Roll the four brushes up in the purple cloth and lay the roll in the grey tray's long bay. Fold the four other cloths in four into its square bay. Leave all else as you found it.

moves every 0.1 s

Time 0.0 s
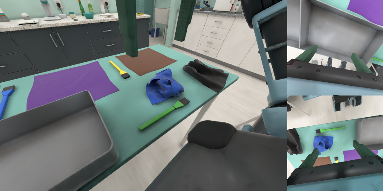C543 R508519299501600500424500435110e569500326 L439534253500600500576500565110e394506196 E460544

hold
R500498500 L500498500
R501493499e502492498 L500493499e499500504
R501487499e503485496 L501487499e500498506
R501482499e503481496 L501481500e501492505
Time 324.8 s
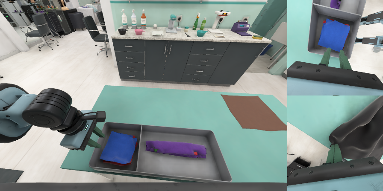C546 R681633251500600499569501573000e645538198 L459604286524597501490503401028e371551267 E500546

hold
hold
R500504500
hold
hold
R500503500
hold
hold
R500504500
hold
hold
R500503500
hold
hold
R500504500
hold
hold
R500503500
hold
hold
R500504500
hold
hold
R500503500
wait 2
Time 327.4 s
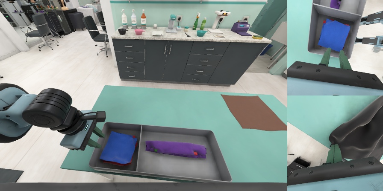C546 R681633251500600499569501573000e645538198 L459604286524597501490503401028e371551267 E500546

R500504500
hold
hold
R500503500
hold
hold
R500504500
hold
hold
R500503500
hold
hold
R500504500
hold
hold
R500503500
hold
hold
R500504500
hold
hold
R500503500
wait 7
R500501500
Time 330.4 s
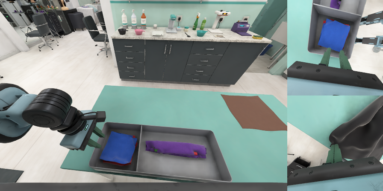C546 R681633251500600499569501573000e645538198 L459604286524597501490503401028e371551267 E500546

R500498501
R501494501
R501490501
R500488501
R500489501
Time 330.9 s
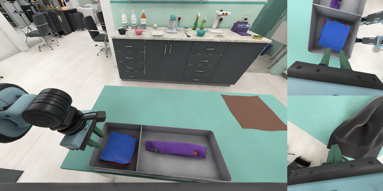C546 R681630251500600499569501573000e644537197 L459604286524597501490503401028e371551267 E500546

R500490501
R500492501
R500495500
hold
hold
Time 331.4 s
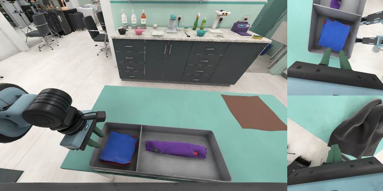C546 R681626251500600499569501573000e643536196 L459604286524597501490503401028e371551267 E500546

hold
R500501500500504500500
R500501500500508500506
R499501500500513500500
R499500501500516500505
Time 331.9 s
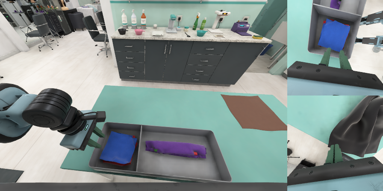C546 R680626251500600499579501562004e643535196 L459604286524597501490503401028e371551267 E500546

R499500501500517500500
R499501500501517500504e500502499
R499501500501517500500
R500501500500518500500
R500501500500518500500
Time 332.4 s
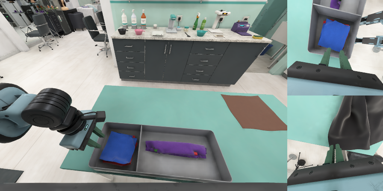C546 R680626251500600499594500533006e643535196 L459604286524597501490503401028e371551267 E500546

R499501500500517500503
R499501500500517500500
R499501500500517500500
R499501501500517500500e500501499
R499500501500517500504
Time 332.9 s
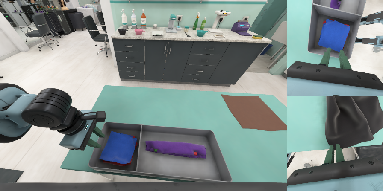C546 R680627252500600500600500502012e643535196 L459604286524597501490503401028e371551267 E500546

R499501500500517500500
R499501500500518500500
R499501500500518500500
R499501500500517500503
R499501500501517500500
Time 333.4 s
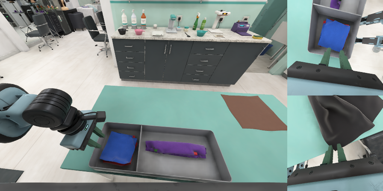C546 R679628252500600500595500469015e644534197 L459604286524597501490503401028e371551267 E500546

R500500500501517500500
R500500500500517500500e500502499
R500501500500517500503
R499501500500517501500
R499501500500518501500
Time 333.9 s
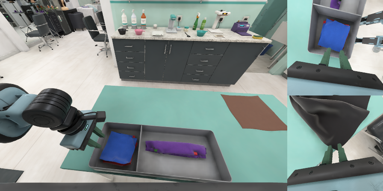C546 R679628252500600500580500440018e643534197 L459604286524597501490503401028e371551267 E500546

R499501500500518500500
R499501500500517500503
R499501500500517500500
R500501500500517500500
R499501500500517500500
